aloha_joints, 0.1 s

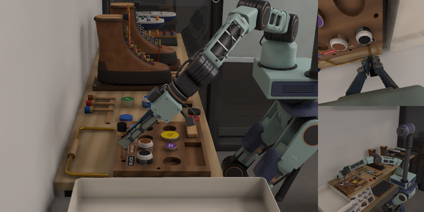R joints -60 67 -5 44 -44 53 82, 586 576 97, 70 -2 -71, 2 100 -1, 10. Torso joints 330. Base. Camera 536 1825 687, -3 -93 -37, -100 3 1
[-1.048, 1.175, -0.084, 0.769, -0.760, 0.922, 1.438, 0.07, 0.330, 0.000, 0.000, 0.000]

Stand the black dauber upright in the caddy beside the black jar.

[-1.046, 1.176, -0.083, 0.772, -0.759, 0.918, 1.439, 0.00, 0.330, 0.000, 0.000, 0.000]
